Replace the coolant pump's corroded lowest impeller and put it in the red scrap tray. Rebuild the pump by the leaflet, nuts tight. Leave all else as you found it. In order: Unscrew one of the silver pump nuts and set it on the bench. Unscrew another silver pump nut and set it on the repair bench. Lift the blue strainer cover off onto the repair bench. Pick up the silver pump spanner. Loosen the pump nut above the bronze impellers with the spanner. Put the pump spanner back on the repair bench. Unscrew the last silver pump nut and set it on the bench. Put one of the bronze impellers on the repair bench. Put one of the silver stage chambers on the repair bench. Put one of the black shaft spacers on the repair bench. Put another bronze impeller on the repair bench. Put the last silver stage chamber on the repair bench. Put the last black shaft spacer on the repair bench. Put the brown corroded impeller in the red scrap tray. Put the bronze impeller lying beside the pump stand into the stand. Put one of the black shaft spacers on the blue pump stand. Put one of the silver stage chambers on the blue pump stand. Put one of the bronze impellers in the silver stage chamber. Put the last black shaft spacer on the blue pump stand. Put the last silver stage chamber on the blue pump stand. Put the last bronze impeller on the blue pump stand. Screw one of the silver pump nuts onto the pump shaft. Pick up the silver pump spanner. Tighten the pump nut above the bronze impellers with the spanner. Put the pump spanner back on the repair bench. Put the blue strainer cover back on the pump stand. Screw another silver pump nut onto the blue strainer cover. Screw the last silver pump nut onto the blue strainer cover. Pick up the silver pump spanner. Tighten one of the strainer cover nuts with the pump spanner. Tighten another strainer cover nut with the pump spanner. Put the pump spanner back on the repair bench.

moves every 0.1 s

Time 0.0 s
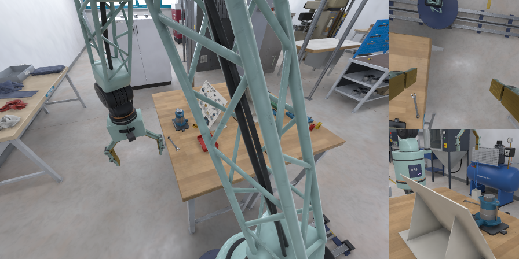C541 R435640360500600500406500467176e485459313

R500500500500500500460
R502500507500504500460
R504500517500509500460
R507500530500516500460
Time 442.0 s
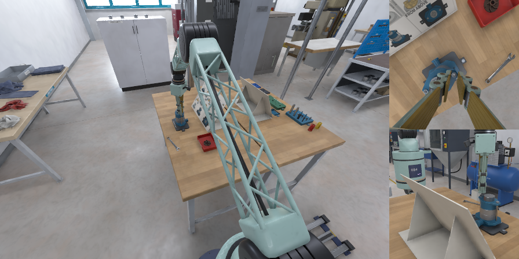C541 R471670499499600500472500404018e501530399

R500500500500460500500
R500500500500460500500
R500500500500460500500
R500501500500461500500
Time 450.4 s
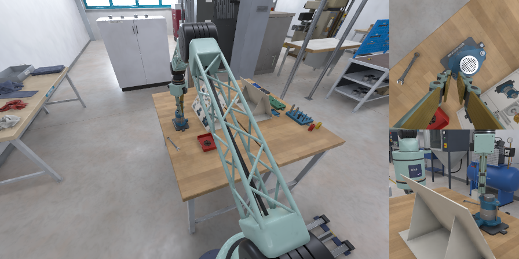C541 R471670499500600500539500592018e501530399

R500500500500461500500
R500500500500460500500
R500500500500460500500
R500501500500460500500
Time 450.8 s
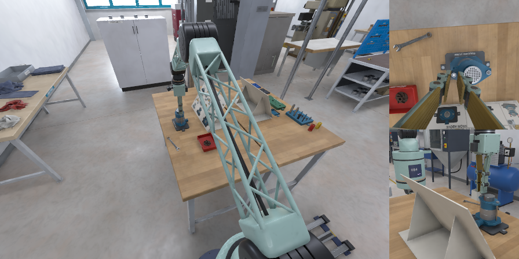C541 R471670499500600500479500598018e501530399

R500500500500459500500
R500499500500460500500
R500500500500460500500
R500501500500460500500
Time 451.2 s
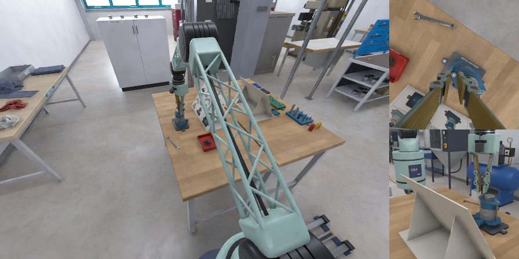C541 R471670499500600500426500567018e501530399

R500500500500460500500
R500500500500460500500
R500500500500460500500
R500500500500460500500
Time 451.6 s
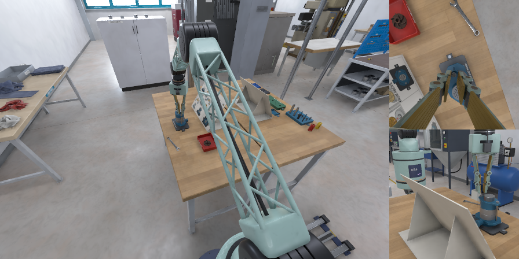C541 R471670499500600500402500519018e501530399

R500500500500460500500
R500500500500460500500
R500500500500460500500
R500500500500460500500
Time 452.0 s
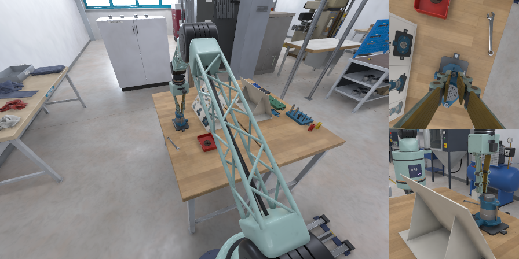C541 R471670499499600500413499451018e502530399

R500500500500460500500
R500500500500460500500
R500500500500460500500
R500500500500460500500
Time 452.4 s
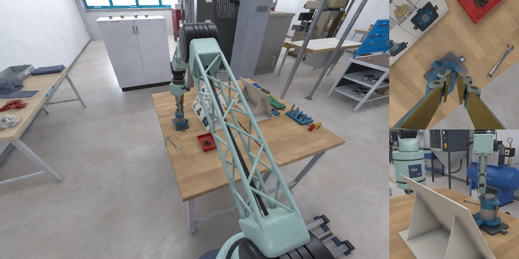C541 R471670499499600500458499409018e501530400

R500500500500460500500
R500500500500460500500
R500500500501460500500
R500501500501460500500
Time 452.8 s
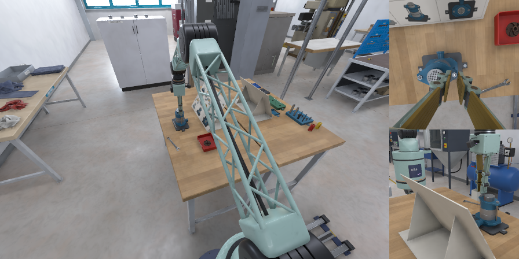C541 R471670499500600500519500402018e501530399

R500500499500460500500
R500500500500460500500
R500500500500460500500
R500500500500460500500
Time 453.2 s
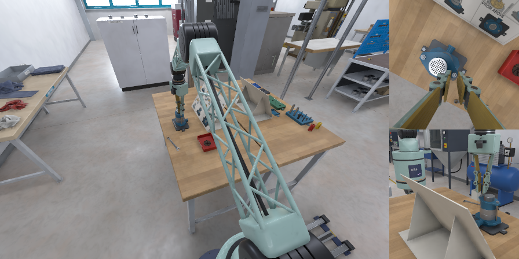C541 R471670499500600500572500431018e501530400

R500500500500462500500
R500500500500465500500
R500501500500474500500
R500505500500485500500
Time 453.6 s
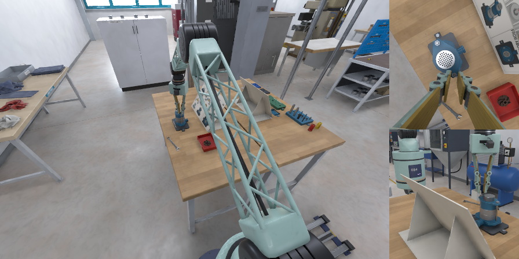C541 R471670499500600500597500476018e501530400

R500510500500493500500
R500515500
R500513500
R500506500500501500491
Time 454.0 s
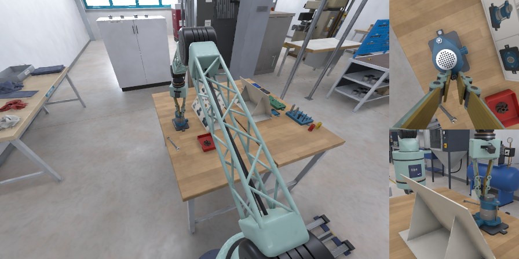C541 R471676499500600499598500482018e501533401

hold
hold
hold
hold
R500501500500500500495
R500501500500500500504
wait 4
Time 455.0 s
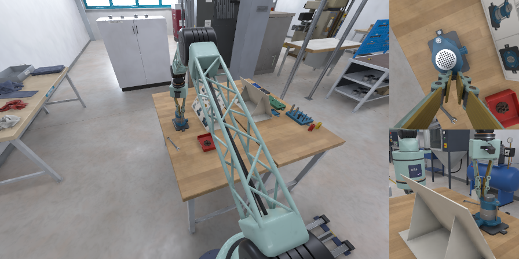C541 R471676499500600499598500481012e501533401

R500500500500509500500
R500500500500519500500
R500501500500529500500
R500501500500536500500
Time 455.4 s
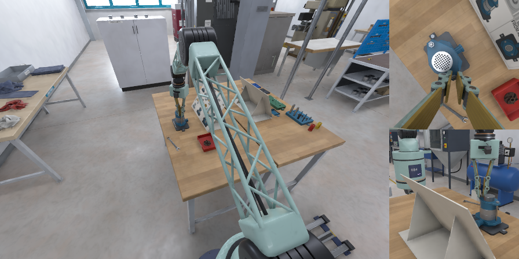C541 R471676499500600499590500456012e501533401

R500501500500539500500
R500500500500539500500
R500500500500539500500
R500500500500539500500
